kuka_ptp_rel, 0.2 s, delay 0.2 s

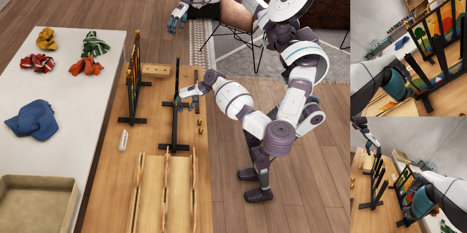R joints 96 87 -56 117 105 -57 -14, 619 -381 436, 12 12 -99, 73 67 17, 41, tips 21 27 153, 30 88 155, 6 88 154. L joints 106 61 -84 132 48 -73 66, 629 165 284, 5 -1 -100, -98 17 -5, 24, tips 21 -36 153, 30 -80 155, 6 -81 154. Torso joints 440. Base. Camera 884 1494 1453, -11 -73 -67, -99 11 4

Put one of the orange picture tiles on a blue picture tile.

R: PTP_REL {A1 0.02, A2 0.09, A3 0.02, A4 0.12, A5 0.01, A6 0.02, A7 0.05}
R: GRIP(40.8)
L: PTP_REL {A1 -1.80, A2 4.32, A3 0.04, A4 0.33, A5 -0.58, A6 3.30, A7 -2.23}
L: GRIP(24.1)
